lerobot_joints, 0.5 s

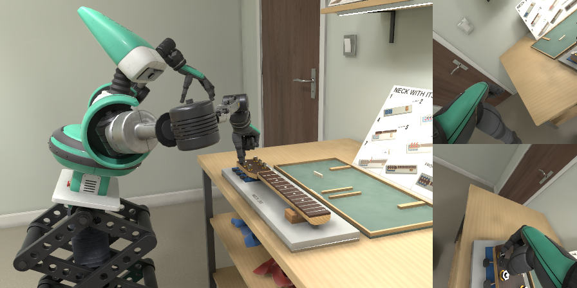R joints 129 62 -104 126 96 -52 8, 471 -94 66, 0 0 -100, 55 83 0, 2, tips 14 35 124, 16 58 125, 7 44 64, -10 41 57, -21 40 52. L joints 110 75 -45 136 92 -104 58, 403 230 224, 0 0 -100, -100 0 0, 96, tips 15 12 123, 21 -106 124, 4 -106 125, -13 -107 122, -28 -104 102. Torso joints 115. Base. Camera 88 -1277 432, 24 94 -25, 97 -26 -5
{"right_j1.pos": 129.3, "right_j2.pos": 62.4, "right_j3.pos": -104.2, "right_j4.pos": 126.3, "right_j5.pos": 96.3, "right_j6.pos": -51.6, "right_j7.pos": 7.6, "right_grip.pos": 2, "right_thumb_x.pos": 14.3, "right_thumb_y.pos": 34.7, "right_thumb_z.pos": 124.5, "right_index_x.pos": 15.8, "right_index_y.pos": 58.1, "right_index_z.pos": 125.4, "right_middle_x.pos": 6.9, "right_middle_y.pos": 44.4, "right_middle_z.pos": 63.7, "right_ring_x.pos": -9.9, "right_ring_y.pos": 40.9, "right_ring_z.pos": 57.0, "right_little_x.pos": -21.2, "right_little_y.pos": 40.4, "right_little_z.pos": 52.1, "left_j1.pos": 110.2, "left_j2.pos": 75.3, "left_j3.pos": -45.0, "left_j4.pos": 136.2, "left_j5.pos": 92.2, "left_j6.pos": -103.9, "left_j7.pos": 57.8, "left_grip.pos": 100, "left_thumb_x.pos": 15.1, "left_thumb_y.pos": 12.0, "left_thumb_z.pos": 123.1, "left_index_x.pos": 21.1, "left_index_y.pos": -105.7, "left_index_z.pos": 124.2, "left_middle_x.pos": 4.0, "left_middle_y.pos": -106.2, "left_middle_z.pos": 125.3, "left_ring_x.pos": -12.5, "left_ring_y.pos": -106.9, "left_ring_z.pos": 121.5, "left_little_x.pos": -28.1, "left_little_y.pos": -104.4, "left_little_z.pos": 102.2, "t1.pos": 115.2, "forward.pos": 0.0, "left.pos": 0.0, "turn_left.pos": 0.0}

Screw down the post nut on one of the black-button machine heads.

{"right_j1.pos": 133.2, "right_j2.pos": 48.7, "right_j3.pos": -104.9, "right_j4.pos": 134.1, "right_j5.pos": 67.7, "right_j6.pos": -81.0, "right_j7.pos": 91.4, "right_grip.pos": 0, "right_thumb_x.pos": 16.9, "right_thumb_y.pos": 50.8, "right_thumb_z.pos": 118.9, "right_index_x.pos": 18.4, "right_index_y.pos": 44.0, "right_index_z.pos": 120.4, "right_middle_x.pos": 6.9, "right_middle_y.pos": 44.8, "right_middle_z.pos": 62.6, "right_ring_x.pos": -10.1, "right_ring_y.pos": 42.9, "right_ring_z.pos": 55.8, "right_little_x.pos": -21.4, "right_little_y.pos": 41.5, "right_little_z.pos": 51.0, "left_j1.pos": 110.2, "left_j2.pos": 75.3, "left_j3.pos": -45.1, "left_j4.pos": 136.2, "left_j5.pos": 92.1, "left_j6.pos": -103.8, "left_j7.pos": 57.7, "left_grip.pos": 100, "left_thumb_x.pos": 15.1, "left_thumb_y.pos": 12.0, "left_thumb_z.pos": 123.1, "left_index_x.pos": 21.1, "left_index_y.pos": -105.7, "left_index_z.pos": 124.2, "left_middle_x.pos": 4.0, "left_middle_y.pos": -106.2, "left_middle_z.pos": 125.3, "left_ring_x.pos": -12.5, "left_ring_y.pos": -106.9, "left_ring_z.pos": 121.5, "left_little_x.pos": -28.1, "left_little_y.pos": -104.4, "left_little_z.pos": 102.2, "t1.pos": 115.2, "forward.pos": 0.1, "left.pos": 0.0, "turn_left.pos": 0.0}
